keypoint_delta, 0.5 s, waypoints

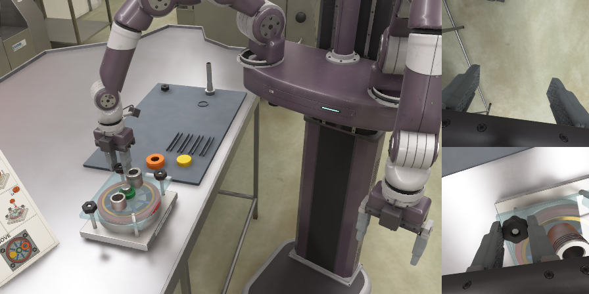R -304 721 975, 0 100 0, 93 0 -37, 35. L 299 637 588, 0 100 0, 79 0 -61, 94. Base. Camera 1630, -2 56 83, 100 3 0

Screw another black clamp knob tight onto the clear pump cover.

R499500500549500499452500500 L500500500499500500499500500 B500500500
